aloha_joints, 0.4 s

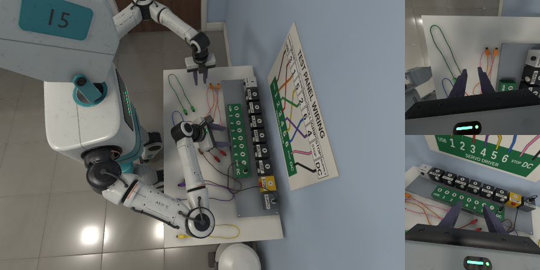R joints 73 43 -86 133 -149 91 87, 486 -139 175, 70 0 -71, 0 -100 0, 65. L joints 86 43 -89 101 -93 89 146, 464 190 137, 0 0 -100, 100 -5 0, 33. Torso joints 334. Base. Camera 290 -431 1069, 10 34 -93, 96 -28 1
[1.506, 0.743, -1.558, 1.766, -1.622, 1.550, 2.541, 0.26, 1.273, 0.754, -1.504, 2.321, -2.606, 1.589, 1.527, 0.51, 0.334, 0.000, 0.000, 0.000]

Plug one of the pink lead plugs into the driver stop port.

[1.461, 0.679, -1.568, 1.515, -1.650, 1.501, 2.367, 0.26, 1.273, 0.754, -1.504, 2.321, -2.605, 1.590, 1.527, 0.51, 0.334, 0.000, 0.000, 0.000]
